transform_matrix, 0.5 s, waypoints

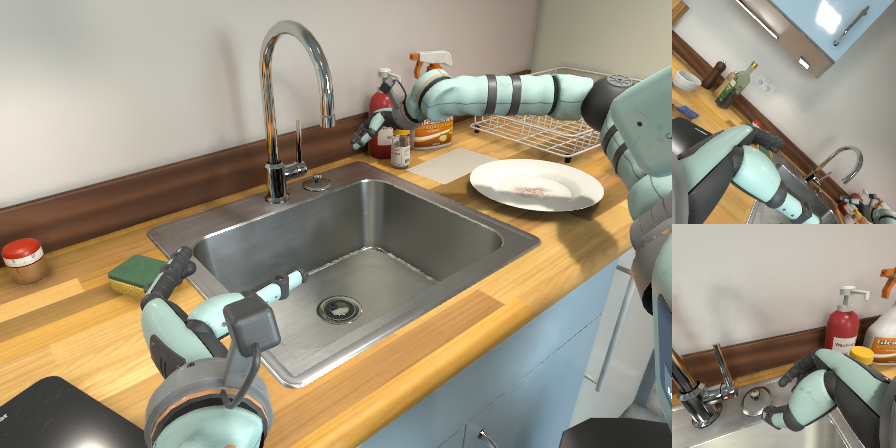R 573 -558 285, 71 24 -66, 26 -96 -6, 18, tips 13 18 104, 13 61 105, 5 37 62. L 530 101 420, -13 -99 -2, -99 13 7, 81, tips 13 10 103, 18 -89 104, 3 -89 105. Camera 377 385 631, 22 -85 -49, -97 -23 -3
right matrix: 0.653 0.265 0.709 0.573 0.132 -0.962 0.238 -0.558 0.746 -0.062 -0.664 0.285; gripper: 0.018; thumb: 0.013 0.018 0.104; index: 0.013 0.061 0.105; middle: 0.005 0.037 0.062
left matrix: 0.063 -0.990 -0.130 0.530 -0.026 0.129 -0.991 0.101 0.998 0.066 -0.017 0.420; gripper: 0.081; thumb: 0.013 0.010 0.103; index: 0.018 -0.089 0.104; middle: 0.003 -0.089 0.105

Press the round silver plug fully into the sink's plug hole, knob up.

right matrix: 0.677 0.262 0.687 0.630 0.179 -0.965 0.192 -0.591 0.714 -0.006 -0.700 0.225; gripper: 0.019; thumb: 0.013 0.017 0.105; index: 0.013 0.062 0.105; middle: 0.005 0.037 0.063
left matrix: 0.062 -0.990 -0.131 0.530 -0.024 0.129 -0.991 0.101 0.998 0.064 -0.016 0.420
